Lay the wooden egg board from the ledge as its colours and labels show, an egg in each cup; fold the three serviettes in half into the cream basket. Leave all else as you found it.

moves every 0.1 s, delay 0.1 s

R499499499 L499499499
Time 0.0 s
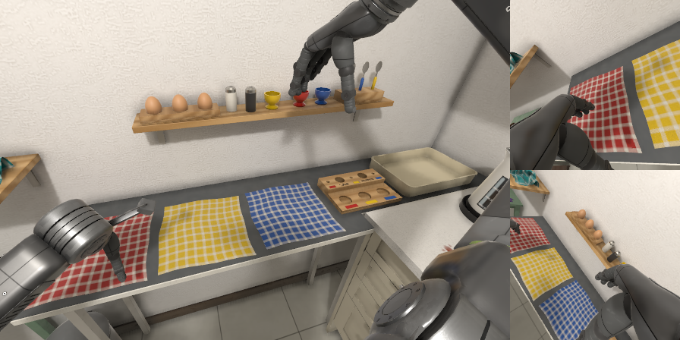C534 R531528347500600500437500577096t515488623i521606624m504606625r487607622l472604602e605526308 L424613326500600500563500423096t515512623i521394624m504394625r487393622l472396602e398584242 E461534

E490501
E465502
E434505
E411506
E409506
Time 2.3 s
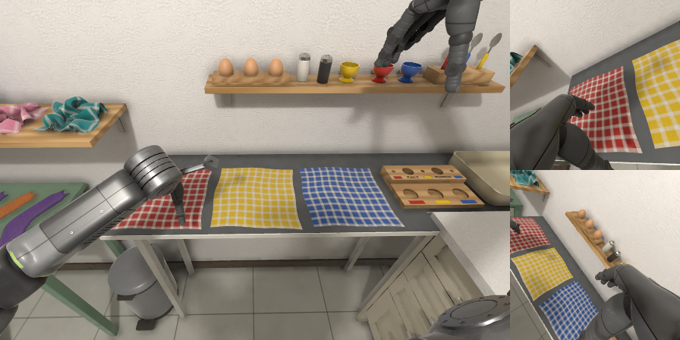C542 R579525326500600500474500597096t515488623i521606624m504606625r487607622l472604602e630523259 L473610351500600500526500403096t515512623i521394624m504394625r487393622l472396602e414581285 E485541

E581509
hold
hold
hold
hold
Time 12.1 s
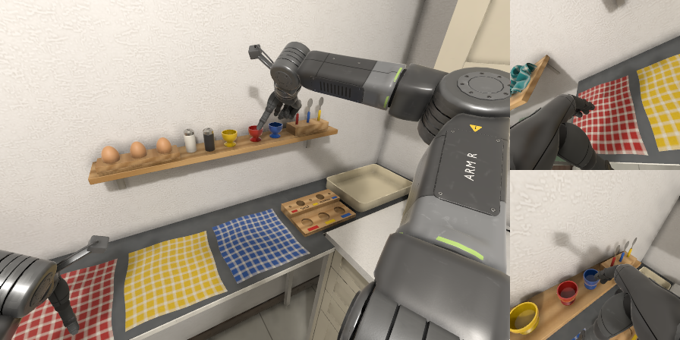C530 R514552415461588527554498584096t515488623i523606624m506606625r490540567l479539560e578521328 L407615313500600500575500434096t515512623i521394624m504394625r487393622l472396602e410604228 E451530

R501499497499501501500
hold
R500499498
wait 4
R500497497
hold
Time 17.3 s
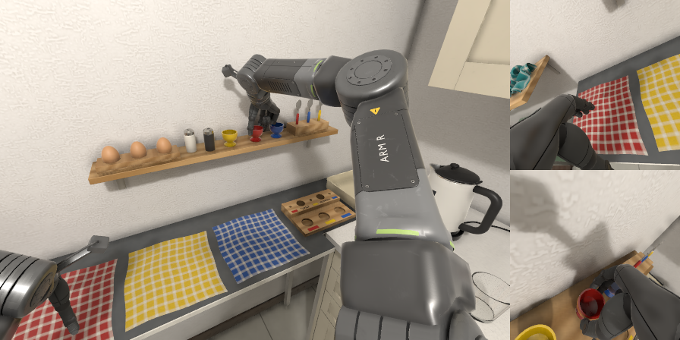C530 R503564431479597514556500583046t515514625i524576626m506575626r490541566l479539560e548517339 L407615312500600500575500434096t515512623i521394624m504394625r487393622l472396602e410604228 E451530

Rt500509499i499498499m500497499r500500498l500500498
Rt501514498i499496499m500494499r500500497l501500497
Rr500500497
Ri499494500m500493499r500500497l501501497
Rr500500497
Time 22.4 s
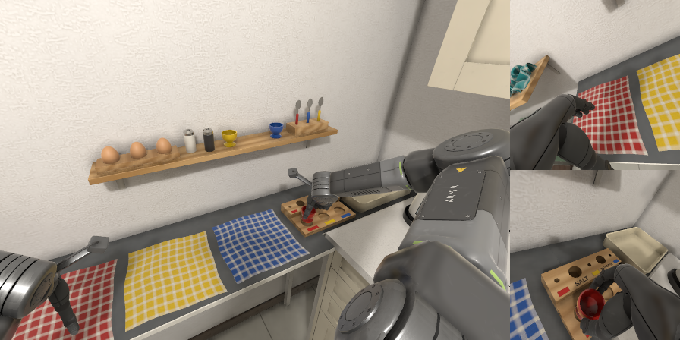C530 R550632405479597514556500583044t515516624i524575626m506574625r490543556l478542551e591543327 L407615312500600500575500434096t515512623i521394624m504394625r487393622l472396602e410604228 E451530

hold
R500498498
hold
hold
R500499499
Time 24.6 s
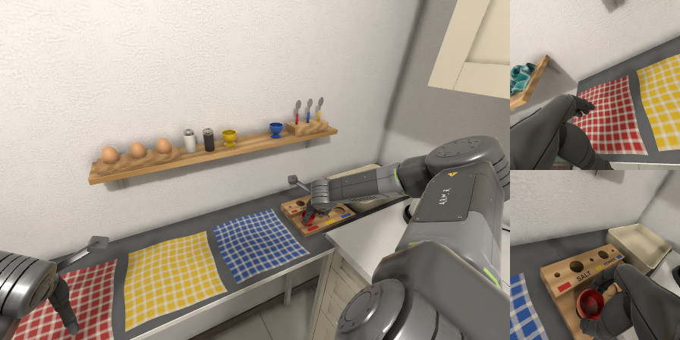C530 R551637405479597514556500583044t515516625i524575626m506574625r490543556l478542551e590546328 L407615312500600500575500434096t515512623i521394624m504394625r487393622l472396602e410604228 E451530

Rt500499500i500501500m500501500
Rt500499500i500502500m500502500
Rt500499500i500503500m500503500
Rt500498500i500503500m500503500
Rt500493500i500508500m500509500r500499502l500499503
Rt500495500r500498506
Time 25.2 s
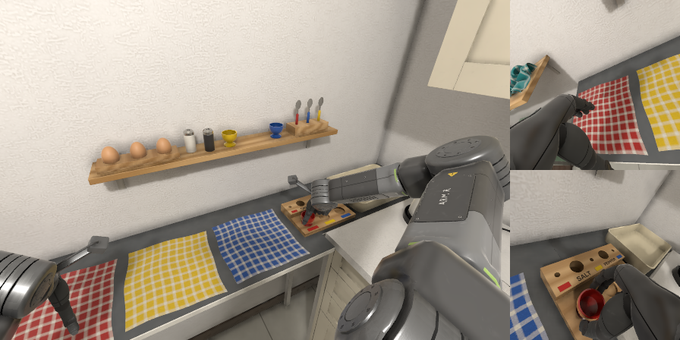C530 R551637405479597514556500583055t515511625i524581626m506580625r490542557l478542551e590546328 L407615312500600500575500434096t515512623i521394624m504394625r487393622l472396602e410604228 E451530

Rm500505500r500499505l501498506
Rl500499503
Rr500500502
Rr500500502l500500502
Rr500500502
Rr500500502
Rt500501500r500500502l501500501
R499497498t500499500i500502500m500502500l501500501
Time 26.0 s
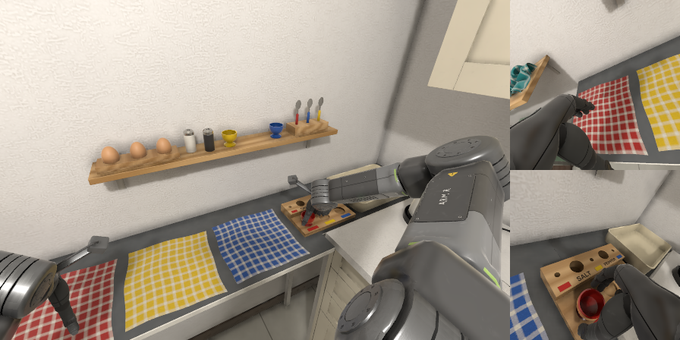C530 R551637405479597514556500583062t515508625i524585626m506585625r490541565l478540558e590546328 L407615312500600500575500434096t515512623i521394624m504394625r487393622l472396602e410604228 E451530

R499492498r500499501
R500484498r500499501l500499501
R500474498501500501500
R499465498
R494457497
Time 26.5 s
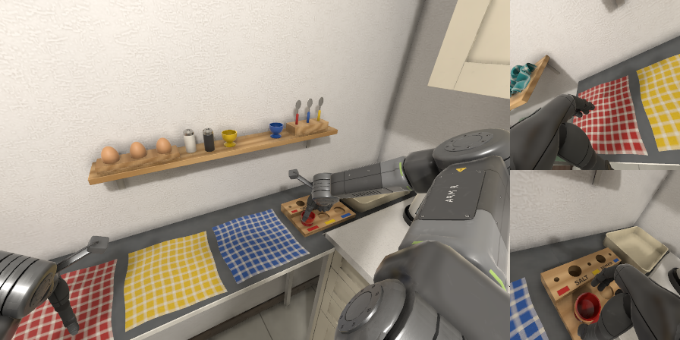C530 R550628405478596515556500583065t515507625i524587626m506587625r490540566l478539559e591540325 L407615312500600500575500434096t515512623i521394624m504394625r487393622l472396602e410604228 E451530

R489451496
R483449494500499501500
R479450493501498502500
R477452493501497502500
R477451494501497501500
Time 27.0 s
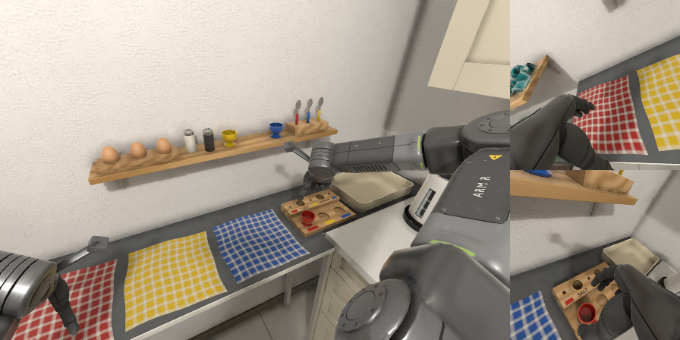C530 R542604402476596516554500584065t515507625i524587626m506587625r490540566l478539559e593532320 L407615313500600500575500434096t515512623i521394624m504394625r487393622l472396602e410604228 E451530

R477452494501498501500
R477451494501498502500e498493498
R477452493501498502500
R476451493501498502500
R476452493501497502500
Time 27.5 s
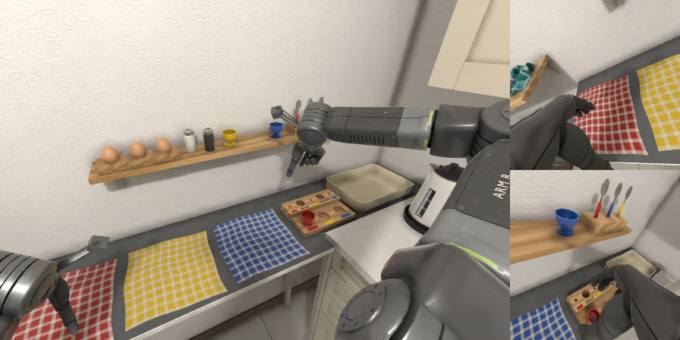C530 R531579400473595517551499586065t515507625i524587626m506587625r490540566l478539559e592529320 L407615313500600500575500434096t515512623i521394624m504394625r487393622l472396602e410604228 E451530

R476452494e491496508
R474454497501497502500e486490509
R469456501e479481510
R465462507500498500500e469471510
R459468513500498499500e458464511
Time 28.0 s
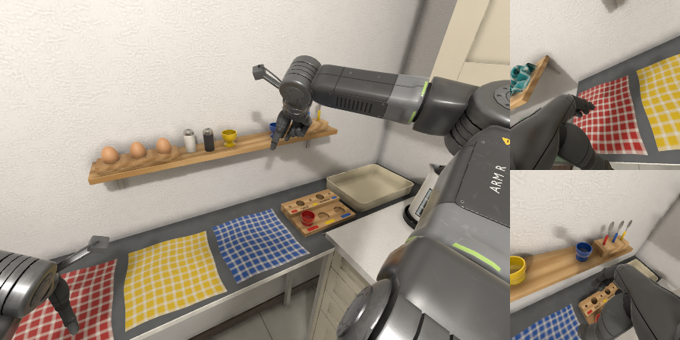C530 R516557400471594516547500588065t515507625i524587626m506587625r490540566l478539559e583521324 L407615313500600500575500434096t515512623i521394624m504394625r487393622l472396602e410604228 E451530

R455478519499498498500
R453485524499498498500
R454493527499499498500
R456497528500499498500
R460499526500499498500
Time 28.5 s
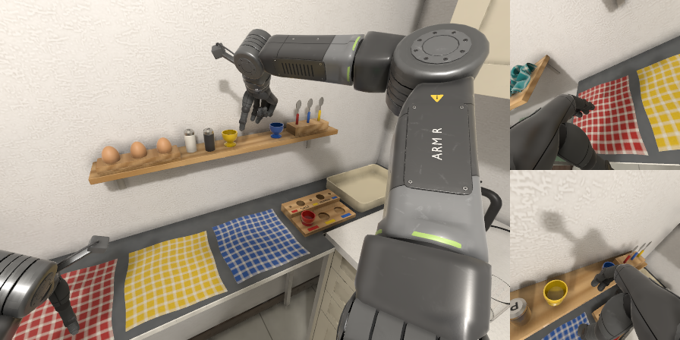C530 R494551412475596513545500589065t515507625i524587626m506587625r490540566l478539559e555508331 L407615313500600500575500434096t515512623i521394624m504394625r487393622l472396602e410604228 E451530

R466499522499499498500
R477506515500499499500
R487513508
R496515503501500500500
R500512500
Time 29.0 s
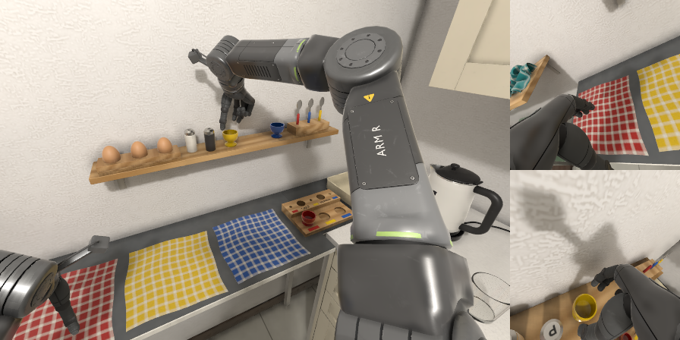C530 R483556419476596512544500590065t515507625i524587626m506587625r490540566l478539559e541510335 L407615312500600500575500434096t515512623i521394624m504394625r487393622l472396602e411604228 E451530

R501507499
hold
R500499498
hold
hold
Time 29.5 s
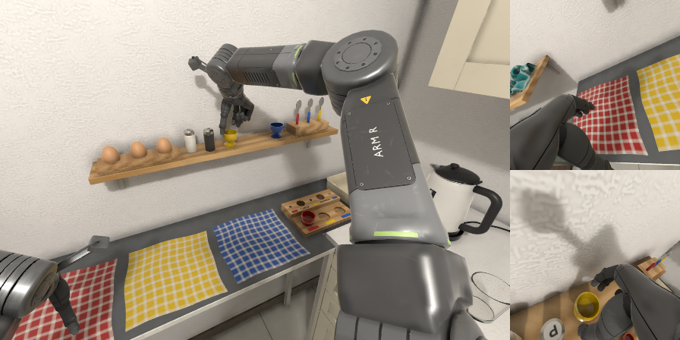C530 R483558420476596512544500590065t515507625i524587626m506587625r490540566l478539559e541511336 L407615312500600500575500434096t515512623i521394624m504394625r487393622l472396602e410604228 E451530

hold
hold
R501498498
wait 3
R500502498
R500505498
R500509499
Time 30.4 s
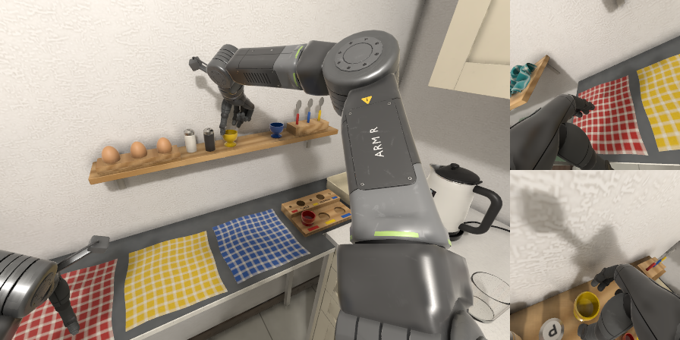C530 R483559420476596512544500590065t515507625i524587626m506587625r490540566l478539559e541511336 L407615312500600500575500434096t515512623i521394624m504394625r487393622l472396602e410604228 E451530

R500511499
R500510499
R500507499
R500503498
hold
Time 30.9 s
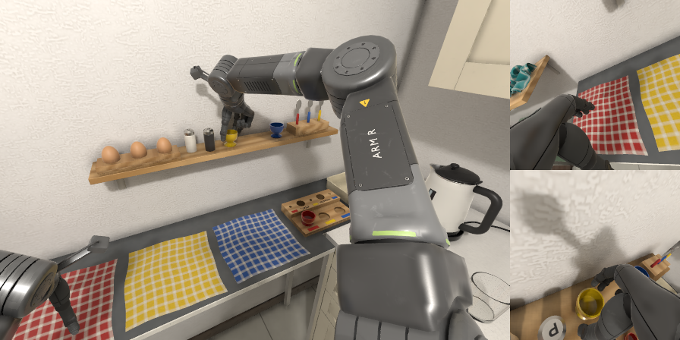C530 R483564420476596512544500590065t515507625i524587626m506587625r490540566l478539559e542512337 L407615312500600500575500434096t515512623i521394624m504394625r487393622l472396602e410604228 E451530

hold
hold
Rt500504500i500497500m500495500
hold
Ri500496500m500495500
Rt500504500i500496500m500495500
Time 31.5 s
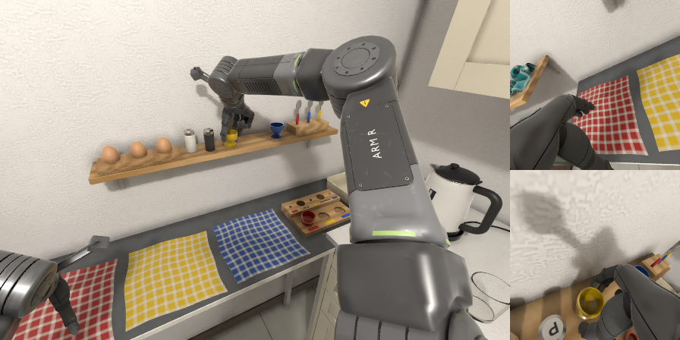C530 R483564420476596512544500590058t516510625i524584626m506582625r490540566l478539559e542512337 L407615312500600500575500434096t515512623i521394624m504394625r487393622l472396602e410604228 E451530

Ri500496500m500495500
Rt499504500i500495500m500495500
Rt499503500i500495500m500495500
Rt500504500i500494500m500495500
Rt500504500i500494500m500495500
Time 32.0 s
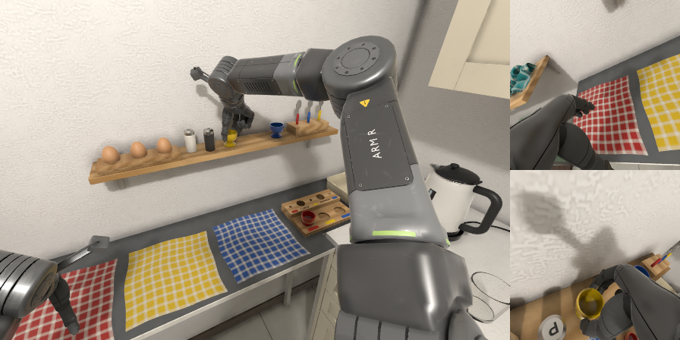C530 R483564420476596512544500590046t515515625i524576626m506575625r490540566l478539559e542512337 L407615312500600500575500434096t515512623i521394624m504394625r487393622l472396602e410604228 E451530

Rt500501500i500498500m500499500
Rt500506499i499498499m500498499r500500499
Rt501511499i499496499m500497499r500500497l501501498
Rt501513498i499494499m500495498
Rr500500497l501501497
Rt501512498i499492499m500493498r500500497
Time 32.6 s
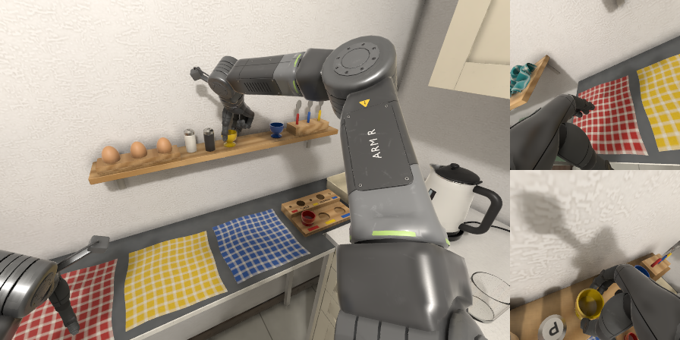C530 R483564420476596512544500590043t515516625i524575625m506573625r490540563l479540558e542512337 L407615312500600500575500434096t515512623i521394624m504394625r487393622l472396602e410604228 E451530

Rr500500497l500500498
Rr500500497l500500498
hold
Rm500495499r500501497l500501498
R500497498499500500500
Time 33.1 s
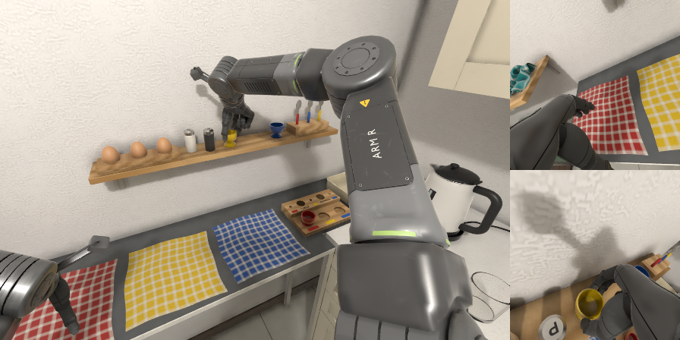C530 R483564420476596512544500590043t515516624i524575625m506572625r490540559l479540554e542512337 L407615312500600500575500434096t515512623i521394624m504394625r487393622l472396602e410604228 E451530

R500492498r500501498l500501498
R502486497
R511484493
R522487488t501513498i500493499r500501499l500501499
R535493483
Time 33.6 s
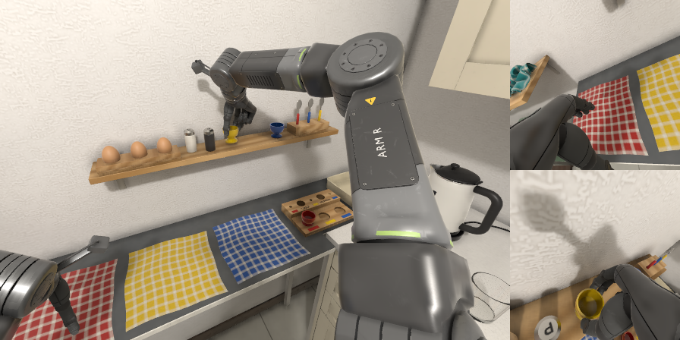C530 R486560419477597511544500590043t515516624i524575626m506573625r490541557l478541552e543511336 L407615312500600500575500434096t515512623i521394624m504394625r487393622l472396602e411604228 E451530

R543499480
R547503478r499501499
R547504478500500499500
R546507481e547518488
R546511484e546525488
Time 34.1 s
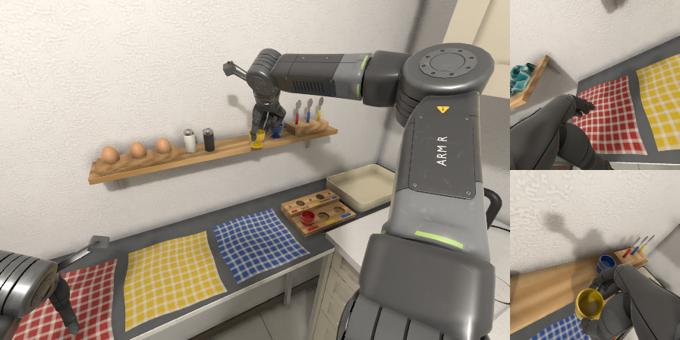C530 R509561409477597512544500590043t515516624i524575626m507573625r490543556l478542551e571516330 L407615313500600500575500434096t515512623i521394624m504394625r487393622l472396602e410604228 E451530

R546517488e544533490
R544523492e539537491
R542528497e532533490
R538531501e524521488
R536533503e518508486
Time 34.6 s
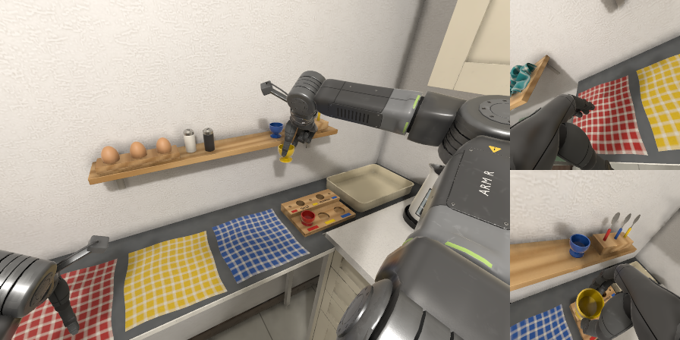C530 R531574406477597511544500590043t515516624i524575626m507573625r490543556l478542551e590531324 L407615313500600500575500434096t515512623i521394624m504394625r487393622l472396602e410604228 E451530

R536534504e514499485
R536534505
R537534505
R536534506
R537535506
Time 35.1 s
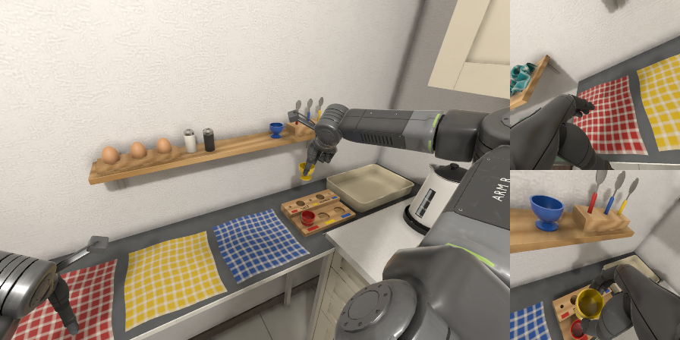C530 R549592409477597511544500590043t515516624i524575626m507573625r490543556l478542551e595531318 L407615313500600500575500434096t515512623i521394624m504394625r487393622l472396602e410604228 E451530

R535536505
R533536505500500500500
R528538504
R523541504
R515541502
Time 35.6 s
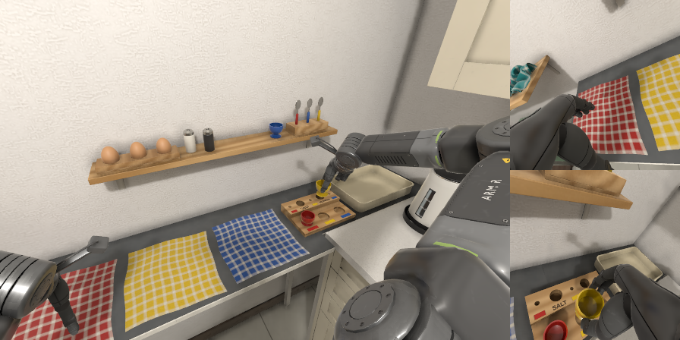C530 R564610412476597511543501590043t515516624i524575626m507573625r490543556l478542551e596533318 L407615312500600500575500434096t515512623i521394624m504394625r487393622l472396602e410604228 E451530

R509537501
R504532500
R503525500
R502519499
R501513499
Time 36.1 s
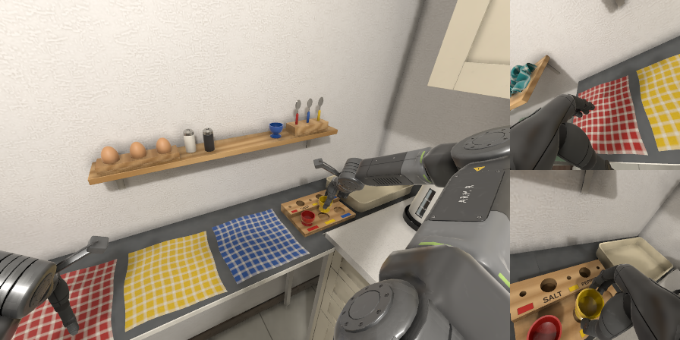C530 R568628413477597511543501590043t515516624i524575626m507573625r490543556l478542551e594540323 L407615312500600500575500434096t515512623i521394624m504394625r487393622l472396602e410604228 E451530

R500506499
hold
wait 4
R498499499
hold
hold
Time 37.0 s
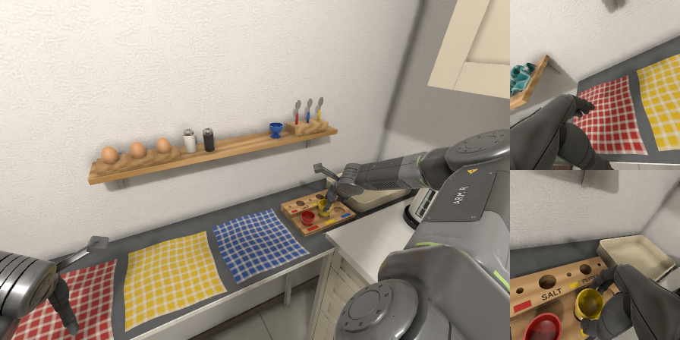C530 R568630413477597511544500590043t515516624i524575626m507573625r490543556l478542551e594542324 L407615312500600500575500434096t515512623i521394624m504394625r487393622l472396602e410604228 E451530

hold
R500499499
R500501500
R501502500
R501503500
R501503499501501500500t502513499i498493499
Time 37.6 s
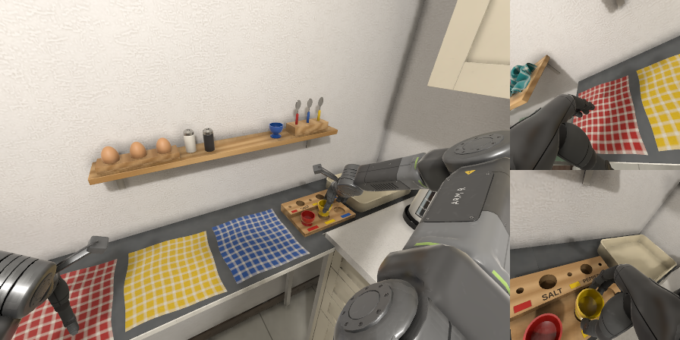C530 R568631414477597511544500590043t515516624i524575626m507573625r490543556l478542551e593542324 L407615312500600500575500434096t515512623i521394624m504394625r487393622l472396602e410604228 E451530

R500504499
R500503499
R500503499
R500503499
R499504499
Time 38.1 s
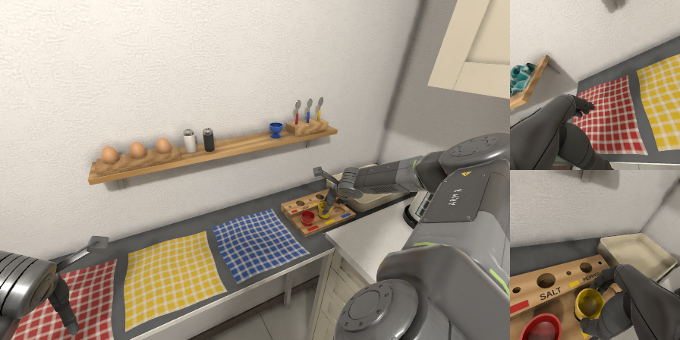C530 R569634414477597512544500590043t516516625i523575626m507573625r490543556l478542551e593544325 L407615312500600500575500434096t515512623i521394624m504394625r487393622l472396602e410604228 E451530

R499504499
R499503498
R500503498
R500503499
R500502499
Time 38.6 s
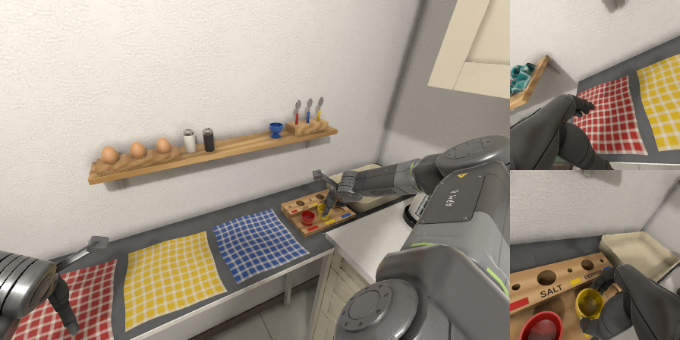C530 R568636414477597512544500590043t516516625i523575626m507573625r490543556l478542551e593545325 L407615312500600500575500434096t515512623i521394624m504394625r487393622l472396602e410604228 E451530

hold
hold
Rt500513498i500493499
hold
Rt500510498i500495499m500496499
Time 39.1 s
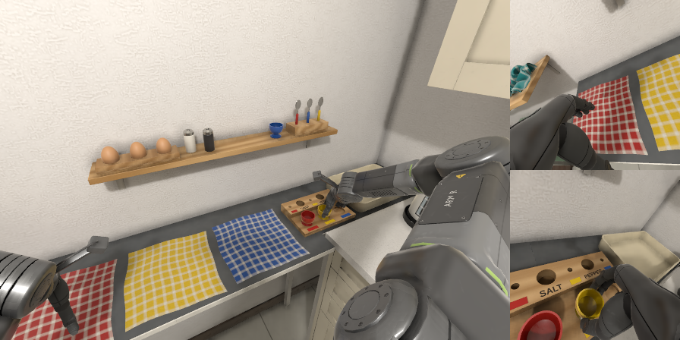C530 R569637414477597512544500590043t515516625i524575626m507573625r490543556l478542551e593545326 L407615312500600500575500434096t515512623i521394624m504394625r487393622l472396602e410604228 E451530

Rt501503500i499498500m500499500
Rt501499500i499501500m500501500
Rt501499500i499501500m500501500
Rt500499500i500502500m500502500
Rt500498500i500503500m500503500
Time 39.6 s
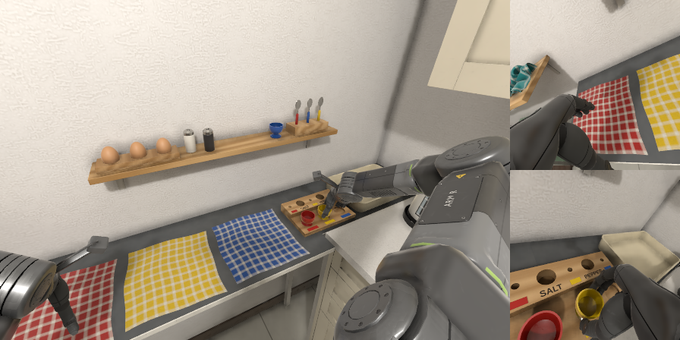C530 R569637414477597512544500590047t516514625i523577626m507574625r490543556l478542551e593545326 L407615312500600500575500434096t515512623i521394624m504394625r487393622l472396602e410604228 E451530

Rt500495500i500505500m500507500r500499501l500499501
Rt500493500i500508500m500510500r500499502l500500503
Rt500496500r500498506l500499504
Rr500499504l501498506
Rl501498504
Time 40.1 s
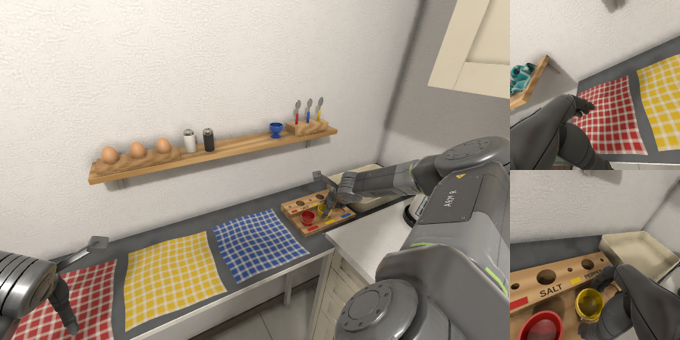C530 R569637414477597512544500590062t515508625i523585626m507585625r490541561l478541556e593545326 L407615312500600500575500434096t515512623i521394624m504394625r487393622l472396602e410604228 E451530

Rr500500502l501500502
Rl500500501
Rr500500502l500500501
Rr500500502
Rr500500502
R499495499t500499500i500501500m500502500r500500502l501499501
R499488499r500500502
R500478498
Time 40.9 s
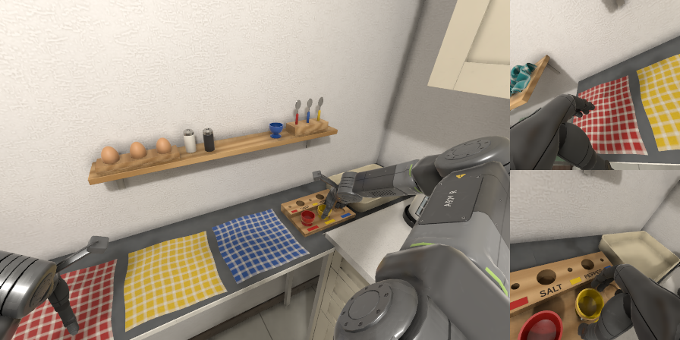C530 R568636414477597512544500590064t515508625i523586626m507586625r490540565l478539559e593544325 L407615312500600500575500434096t515512623i521394624m504394625r487393622l472396602e410604228 E451530

R500469498
R496460497500499500500
R492453496
R486448495500499501500
R481448494500500502500
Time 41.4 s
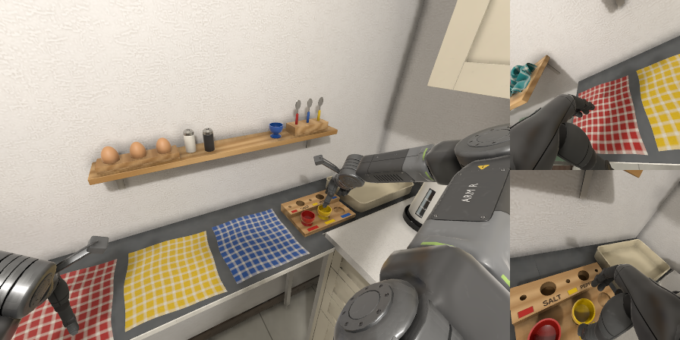C530 R567618413477597512544500590065t515507625i523586626m507587625r490540566l479539560e595535319 L406615312500600500575500434096t515512623i521394624m504394625r487393622l472396602e410604228 E451530

R478448495501500502500
R477449495501500502500
R478450495
R478449494501500502500
R477449494
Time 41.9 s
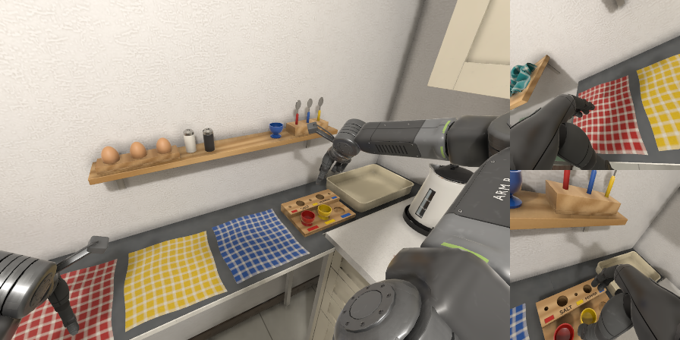C530 R556592411474596513544500590065t515507625i523586626m507587625r490540566l479539560e596528315 L407615312500600500575500434096t515512623i521394624m504394625r487393622l472396602e410604228 E451530

R477450494501500502500
R477450495
R478450496501500502500
R476451500e489493509
R473454506e482491515
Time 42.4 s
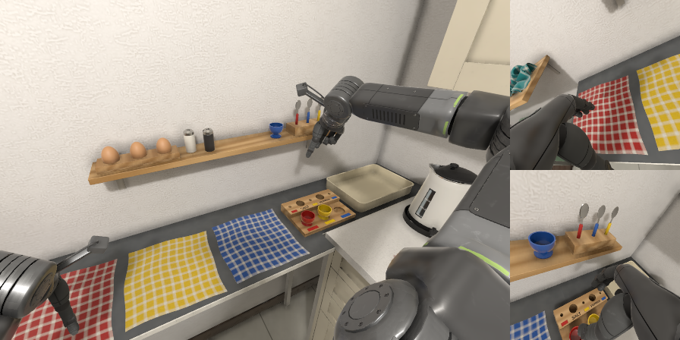C530 R545567409471595515544500590065t515507625i523586626m507587625r490540566l479539560e594525316 L407615313500600500575500434096t515512623i521394624m504394625r487393622l472396602e410604228 E451530

R471460515e473490523
R471471525499500499500e466490528
R472481533499499498500e458486528
R472489539499499498500
R472494542500500498500
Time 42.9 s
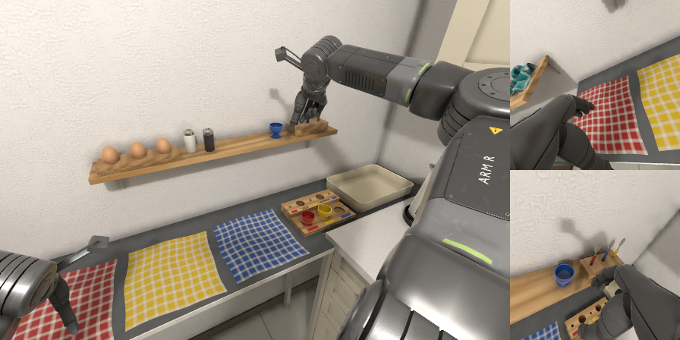C530 R531552420473596512544501590065t515507625i523586626m507587625r490540566l479539560e575518328 L407615313500600500575500434096t515512623i521394624m504394625r487393622l472396602e410604228 E451530

R474497540500500497500
R478500535500500497500
R484507525
R491514515
R497515505
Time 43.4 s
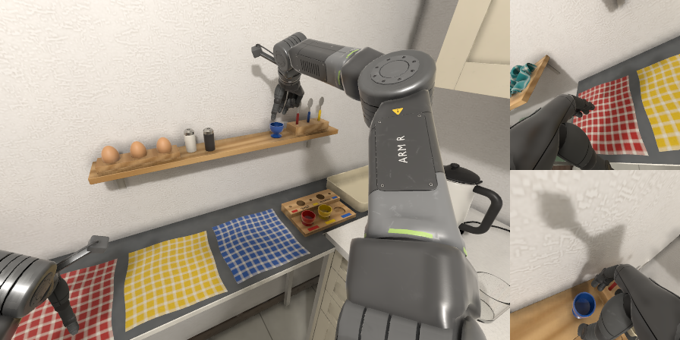C530 R521554438477597510544501590065t515507625i523586626m507587625r490540566l479539560e554518338 L407615312500600500575500434096t515512623i521394624m504394625r487393622l472396602e411604228 E451530

R500512500
hold
R500501498
hold
hold
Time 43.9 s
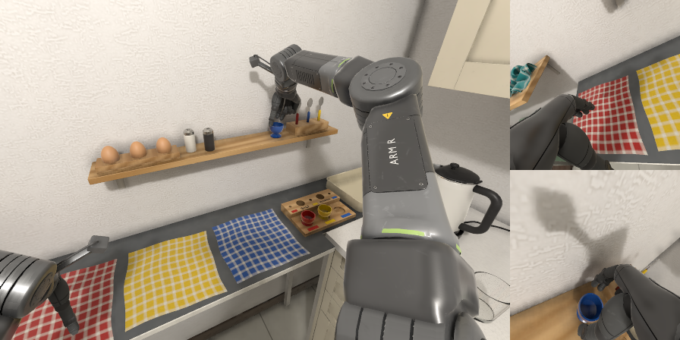C530 R520559439477597511544500590065t515507625i523586626m507587625r490540566l479539560e554519339 L407615312500600500575500434096t515512623i521394624m504394625r487393622l472396602e410604228 E451530

hold
hold
hold
R502498497
hold
hold
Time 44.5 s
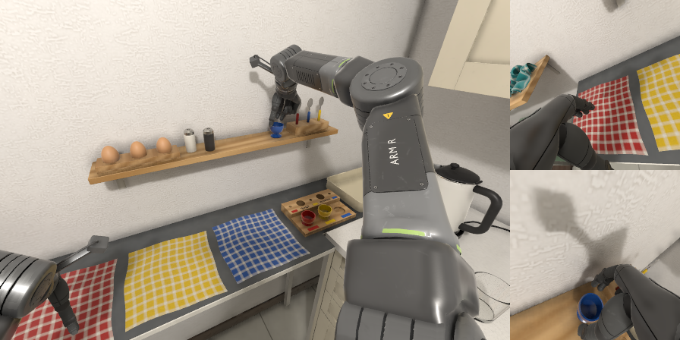C530 R520559439477597511544500590065t515507625i523586626m507587625r490540566l479539560e554519338 L407615312500600500575500434096t515512623i521394624m504394625r487393622l472396602e410604228 E451530

hold
R501501498
R502504498
R503507497
R502509497
R501509497
